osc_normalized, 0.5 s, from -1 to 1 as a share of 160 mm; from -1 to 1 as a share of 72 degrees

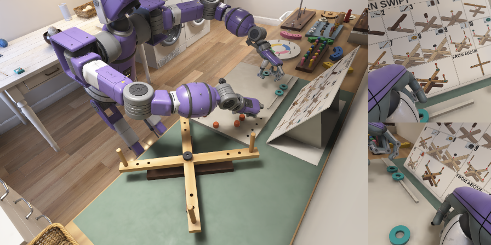R 588 145 66, -26 33 -91, 78 62 0, 29, tips 16 16 107, 16 78 107, 6 44 75, -10 40 66. L 587 367 91, 9 -41 -91, -99 1 -10, 28, tips 16 -17 108, 16 -77 109, 6 -44 68, -10 -41 61. Base. Camera 876 -542 736, -49 52 -70, 79 61 -10

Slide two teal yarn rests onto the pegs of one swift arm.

[-0.035, 0.176, -0.058, 0.017, 0.019, 0.018, 0.39, 0.000, 0.000, 0.000, 0.000, 0.000, 0.000, 0.000, 0.000, 0.000, 0.000, 0.000, 0.000, 0.235, 0.483, -0.168, -0.049, 0.065, 0.235, 0.42, 0.000, 0.000, 0.000, 0.000, 0.000, 0.000, 0.000, 0.000, 0.000, 0.000, 0.000, 0.000, 0.000, 0.000, 0.000]
